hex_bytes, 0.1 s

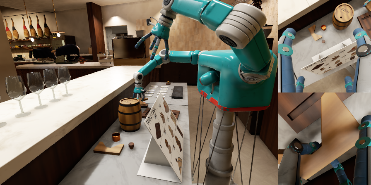R -20 458 1307, -1 100 1, -98 -1 17, 30, tips 0 -21 122, 84 0 118, 0 22 122, -84 0 118. L 56 33 763, -41 88 24, 5 -25 97, 126, tips 0 73 123, 73 0 123, 0 -73 123, -73 0 123. Base. Camera 555, -1 28 96, 100 4 0

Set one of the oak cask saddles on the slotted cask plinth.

7FE7DD7EF800800800E04800800800800800800800800800800800800800800800800800800000800800800800800800800800800800800800800800800
